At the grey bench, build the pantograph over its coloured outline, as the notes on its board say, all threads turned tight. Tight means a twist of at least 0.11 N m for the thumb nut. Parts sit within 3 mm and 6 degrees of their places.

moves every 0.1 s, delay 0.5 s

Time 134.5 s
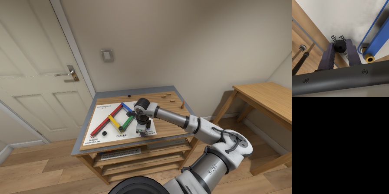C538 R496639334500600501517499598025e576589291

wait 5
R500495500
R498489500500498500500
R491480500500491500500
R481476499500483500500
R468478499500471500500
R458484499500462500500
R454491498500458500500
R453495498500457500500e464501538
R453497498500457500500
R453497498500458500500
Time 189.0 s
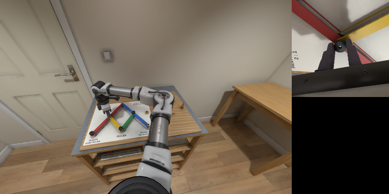C538 R434632364499600501544501410025e520574333

R500501500500501500510
hold
hold
hold
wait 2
R500499500
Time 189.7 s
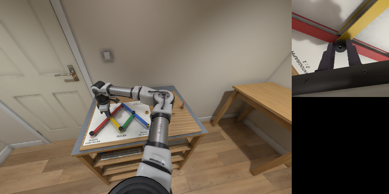C538 R434632364499600501520501402025e520573332

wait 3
R500495500
R501489502500499500509
R504482510503493500500
R508478520506486500500
R514482534510477500500
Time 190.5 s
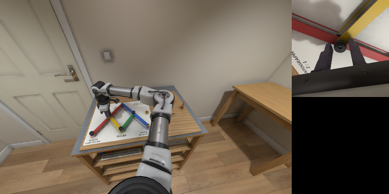C538 R434632364499600501519501402035e520573332

R518489544512470499500
R520494549514467498500
R520496549515467497500
R520498549516467495500
R520498549516467493500
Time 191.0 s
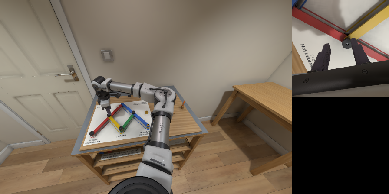C538 R436625369498600507533507406044e521570332

R520498549517468491500
R520498549517469490500
R520499549517469488500
R520500548517470487500
R517504543516474487500
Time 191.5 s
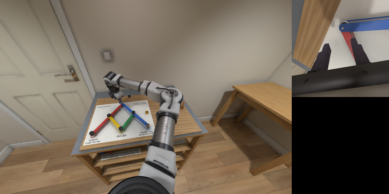C538 R446622395493595531580523445044e527569330

R514507536514479489500
R509510523509487492500
R505510512505493496500
R500507504
hold
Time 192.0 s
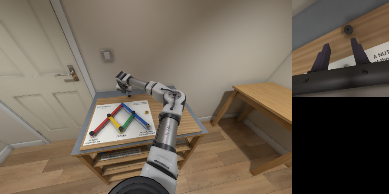C538 R456621421489584553599512502044e530570329

hold
hold
R500504500500500500490
R500508500
R499515500
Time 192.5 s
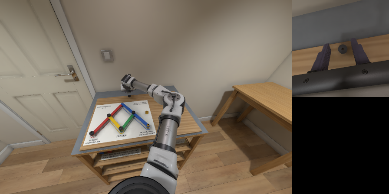C538 R460625430487578561598501520044e531574329

R499520500
R499522500
R499519500
R499514500
R500508500
R500504500
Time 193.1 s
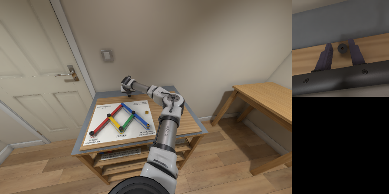C538 R459629430487578561598501520034e531576329

hold
hold
R500500499500500500485
hold
hold
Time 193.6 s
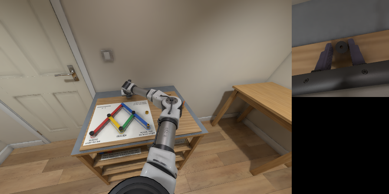C538 R459637430487578561598501520034e530580330

hold
hold
hold
hold
R500500500500500500493
R500500500500500500504
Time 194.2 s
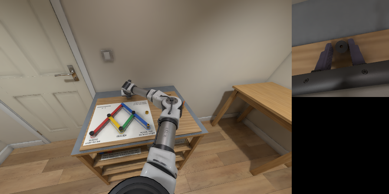C538 R459637429487578561598501520030e530580330

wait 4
R500495500
R500490498
R497484488500499500500
R492481476500498500500
R488480464500497500500
R486482456499496500500
R486486455499495500500
R486490458500496500500
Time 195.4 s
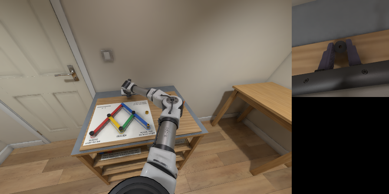C538 R459634429487578561598501520025e531579329

R489495466500497500500
R492501475
R495505486499498500500
R498508494
hold
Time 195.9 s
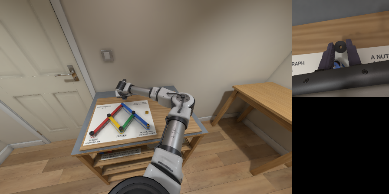C538 R453625408483578560596501527025e539572325

R500502500
hold
hold
R499502500
R499504500
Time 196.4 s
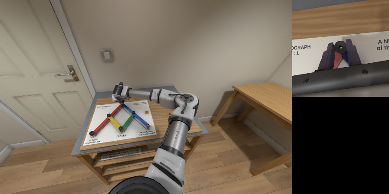C538 R450627399481579559595501530025e542571324

R499506500
R499506501
R499506500
R500504500
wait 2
R500501500500500500511
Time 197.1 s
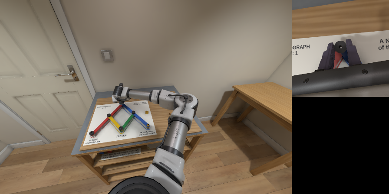C538 R450628399481579559595501530025e541572324

hold
hold
hold
hold
hold
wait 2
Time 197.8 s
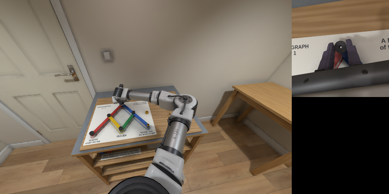C538 R449630399481578559595501530025e541573324

R500500500496500499500
R501501500491500497500
R501502500483500494500
R500503500477500493500
R500502499473500492500
R500501497473498491500
R500500497476486490500
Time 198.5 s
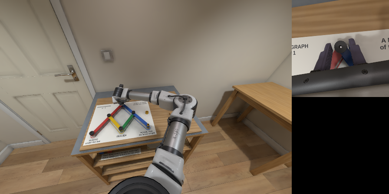C538 R449630399481580557595501530036e541573324

R500500498481473491500
R500500499488460494500
R500500499495452497500
R501500500499448499500
R501500500501447500500
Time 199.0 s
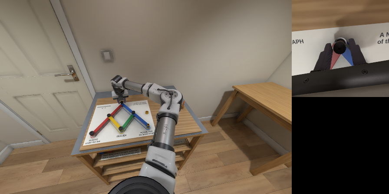C538 R450631399493598521595500531036e525571331

R500500500501446500500
R500500500500446500500
R500500501500447500500
R500500501500447500500
R500500500500447500500
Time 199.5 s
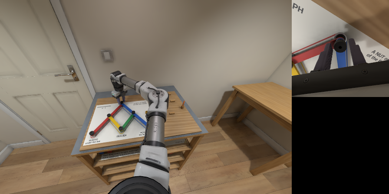C538 R450631398499600500551500586036e514573334

R500500500500447500500
R500500500500448500500
R500500500500451500500
R500500500500462500500
R500500500500474500483
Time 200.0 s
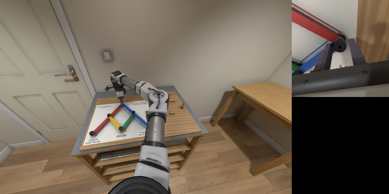C538 R450631398499600501458499591036e515574333

R500500500500487500500
hold
hold
hold
hold
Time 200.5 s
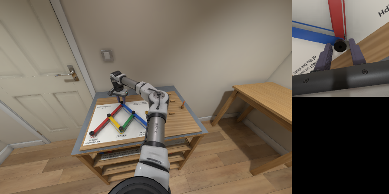C538 R450631398499600501403499526036e515575334

R500500500500500500493
R500500500500500500504
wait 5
R500500500500524500500
R500500500500548500500
R500501500500559500500
R500501500500560500500
R500501500500560500500
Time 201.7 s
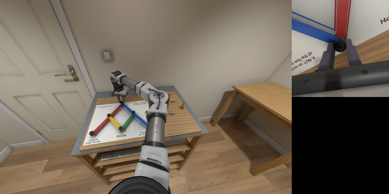C538 R450631398499600501401499514025e515575334

R500501500500560500500e500501500
R500501500500560500500
R500501500500560500500
R500501500500560500500
R500501500500560500500
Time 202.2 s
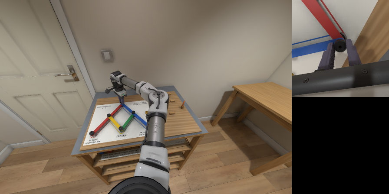C538 R450631398499600501439499579025e515574334

R500501501500560500500
R500501501500560500500
R500501501500561500500
R500501500500561500500
R500501500500560500500
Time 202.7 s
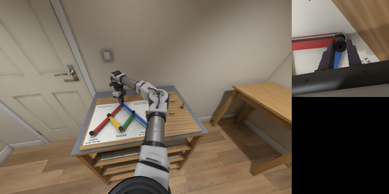C538 R450631398499600501542500591025e515573334

R500501500500560500500
R501501500500560499500
R501501500500560499500
R501501501500560500500
R500501501500560500500
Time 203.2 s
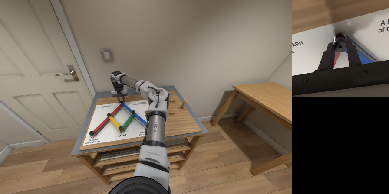C538 R450631398499600501600501504025e515571333

R501501500500560500500
R501501500500556499500e499499500
R501501500500536499500
R500501500500514500500
hold
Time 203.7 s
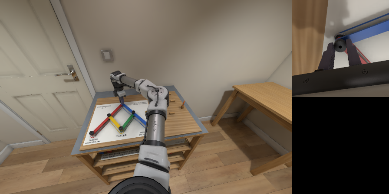C538 R450631398499600501550501413025e514568333

hold
R500501500499500499510
R501501500499500499508
R501501500500499500500
hold
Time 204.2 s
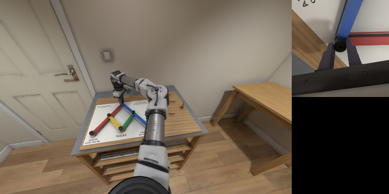C538 R450631398499600501476501403025e514567333

R500501500
hold
R499499500500496500500
R500499500500476500500
R499499500500454500500
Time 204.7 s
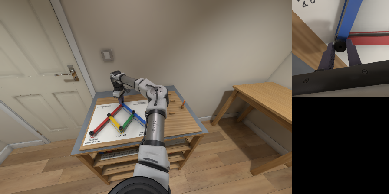C538 R450631398499600501476501403029e514567333

R499500500500442500500
R500500500500440500500
R500500500500440500500
R500500500500440500500
R500500500500440500500
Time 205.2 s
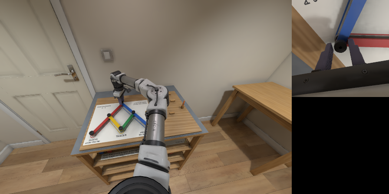C538 R450631398499600501490501401033e514568333

R500500500500440500500
R500500500500440500500
R500500500500440500500
R500501500500440500500
R500501500500440500500
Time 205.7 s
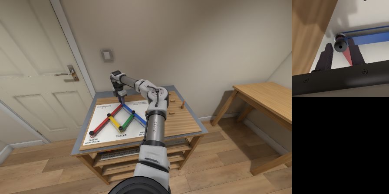C538 R450631398499600501583501444033e514570333

R500500500500439500500
R500499500500439500500
R500500500500440500500
R500500500500440500500
R500500500500440500500
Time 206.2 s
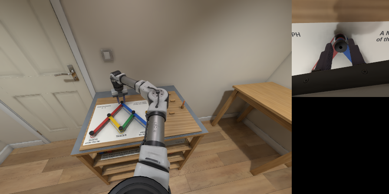C538 R450631398499600501588500547033e514572333

R500500500500440500500
R500500500500440500500
R500500500499440500500
R500500500499440500500
R500500500500444500486
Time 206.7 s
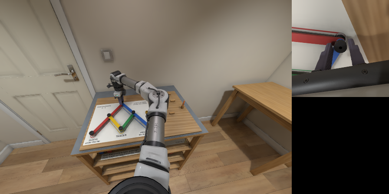C538 R450631398499600501498499600033e515573333

R500500500500464500500
R500500500500486500500
hold
hold
hold
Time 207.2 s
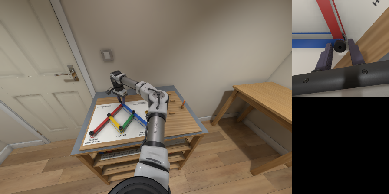C538 R450631398499600501410499544033e515574334

R500500500500504500493
R500500500500524500504
R500501500500547500500
R500501500500558500500
R500501500500560500500
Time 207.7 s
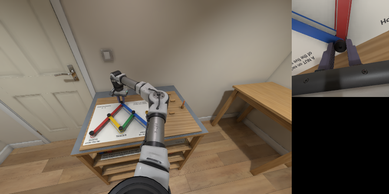C538 R450631398499600501401499513025e515575334

R500501500500560500500
R500501500500560500500
R500501500500560500500
R500501500500560500500
R500501500500560500500
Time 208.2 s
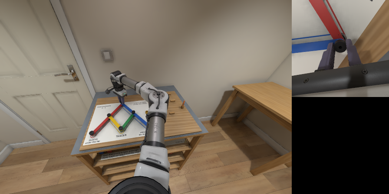C538 R450631398499600501430499572025e515574334

R500501500500560500500e501502500
R500501500500561500500
R500501500500561500500
R500501500500560500500
R500501500499560500500
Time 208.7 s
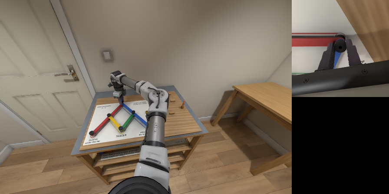C538 R450631398499600501531499595025e515573333

R500501500499560500500
R500501500500560500500
R500501500500560500500
R500501500500560500500
R500501500500560499500
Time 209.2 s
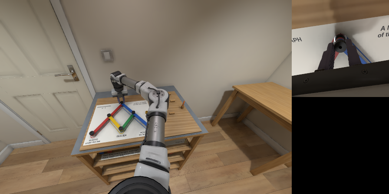C538 R450631398499600501599501515025e515573333

R500501500500560500500
R500501500500561500500
R500501500500557500500
R500501500500536500500
hold
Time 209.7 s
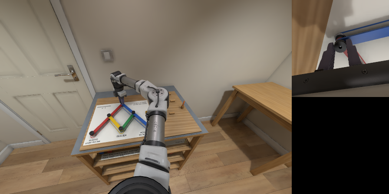C538 R450631398499600501559502419025e515571333

R500501500500502500500
hold
R500501500500500500510
R500501500500500500508
hold
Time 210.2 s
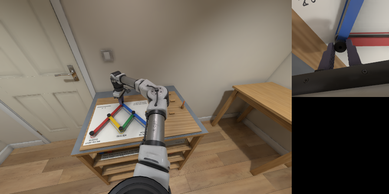C538 R450631398499600501477501403025e514568333

hold
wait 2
R500500500500495500500
R500499500500475500500
R500499500500454500500
R500500500500442500500
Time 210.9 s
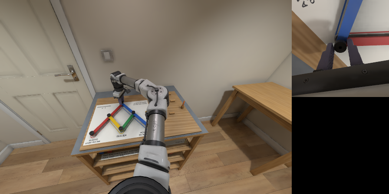C538 R450632398499600501475501403033e514568333

R500500500500440500500
R500500500500440500500
R500500500500440500500
R500500500500440500500
R500500501500440500500
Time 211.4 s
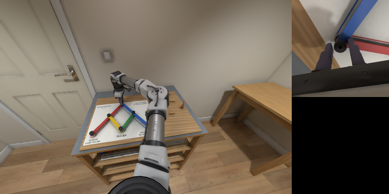C538 R450632398499600501510501400033e514569333

R500500500500440500500
R500500500500440500500
R500500500500440500500
R500500500500440500500
R500500500500439500500
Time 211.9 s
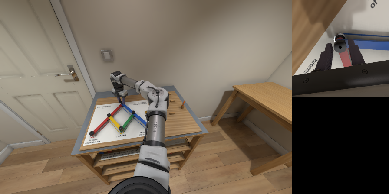C538 R450632398499600501593501463033e514571333

R500500500500439500500
R500500500500440500500
R500500500500440500500
R500500500500440500500
R500500500500440500500
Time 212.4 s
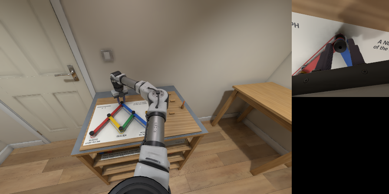C538 R450632398499600501576500565033e514573333

R500500500500440500500
R500500500499440500500
R500500500499440500500
R500500500500444500486
R500500500500464500500
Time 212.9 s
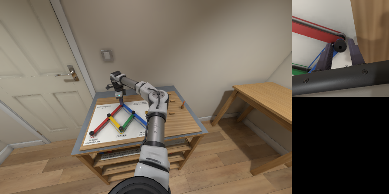C538 R450632398500600501476499597033e515574334

R500500500500486500500
hold
hold
hold
R500500500500504500494
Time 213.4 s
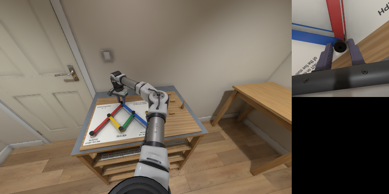C538 R450632398499600501403499525033e515575334

R500501500500524500500
R500501500500547500500
R500501500500558500500
R500501500500560500500
R500501500500560500500
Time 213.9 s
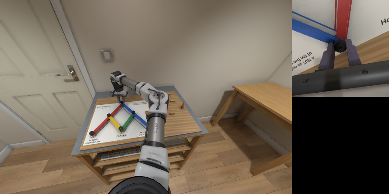C538 R450632398499600501401499514025e515575334

R500501500500560500500
R500501500500560500500e499502501
R500501500500560500500
R500501500500560500500
R500501500500560500500
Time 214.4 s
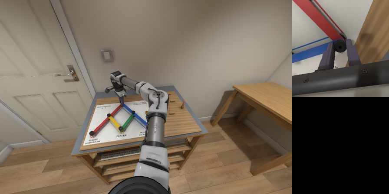C538 R450632398499600501448499585025e515574334

R500501500500561500500
R500501500500561500500
R500501500500560500500
R500501500500560500500
R500501500500560500500
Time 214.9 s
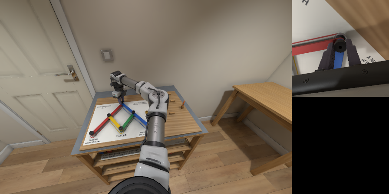C538 R450631398499600501551500586025e515573334

R500501500500560500500
R500501500500560500500
R500501500499560500500
R500501500499560500500
R500501500500560499500
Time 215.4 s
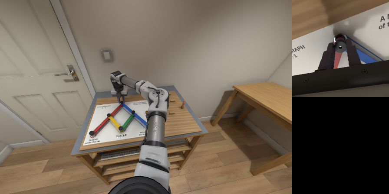C538 R450631398499600501600501493025e515572333

R500501500500561499500
R500501500500557500500
R500501500500536500500
hold
R500501500500502500500
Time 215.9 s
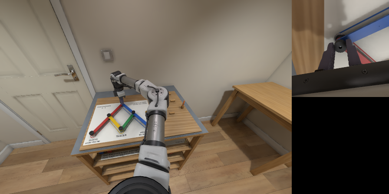C538 R450631398499600501540501408025e514570333

hold
hold
R500501500500500500510
R500501500500500500508
hold
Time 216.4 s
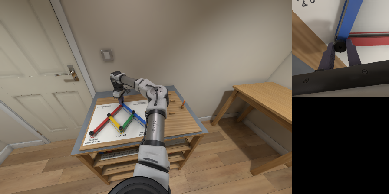C538 R449631398499600501476501403025e514567333

hold
R500500500500495500500
R500499500500475500500
R500499500500453500500
R500499500500442500500
R500500500500440500500
